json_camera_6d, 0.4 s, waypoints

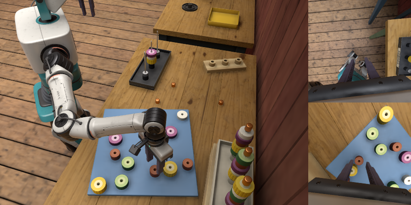R 2 226 874, 0 67 74, -59 -60 54, 51. L -361 -494 1321, 1 68 74, 97 16 -16, 40. Base. Camera 870, 0 -68 -73
{"right": {"position": [0.002, 0.226, 0.874], "rotation": [-0.807, 0.434, -0.401, -0.591, -0.597, 0.542], "gripper": 0.051}, "left": {"position": [-0.361, -0.494, 1.321], "rotation": [0.226, -0.718, 0.658, 0.974, 0.158, -0.162], "gripper": 0.040}, "base": [0.000, 0.000, 0.000]}

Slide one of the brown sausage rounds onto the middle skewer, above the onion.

{"right": {"position": [0.003, 0.259, 0.906], "rotation": [-0.807, 0.436, -0.399, -0.591, -0.590, 0.551], "gripper": 0.051}, "left": {"position": [-0.361, -0.494, 1.321], "rotation": [0.226, -0.718, 0.658, 0.974, 0.159, -0.162], "gripper": 0.040}, "base": [0.000, 0.000, 0.000]}
